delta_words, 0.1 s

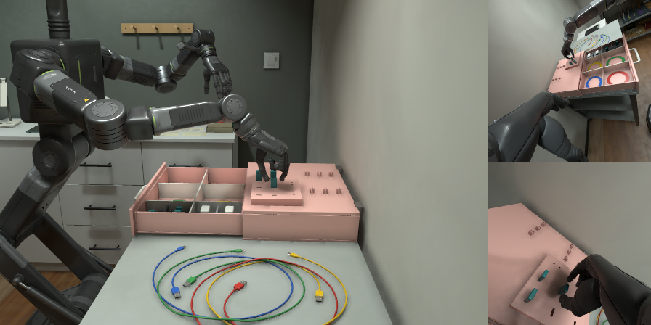R 82 389 1077, 6 100 0, 100 -6 -4, 14, tips 15 26 124, 15 68 125, 6 43 74, -10 40 66, -21 39 60. L -115 239 1584, 0 100 0, -53 0 85, 96, tips 15 12 123, 21 -106 124, 4 -106 125, -13 -107 122, -28 -104 102. Base. Camera 1324, 0 31 95, 100 0 0

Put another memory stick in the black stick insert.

R down 1 close 1t500502500i500498500m500500500r500500500l500500500 L right 0 B500500500
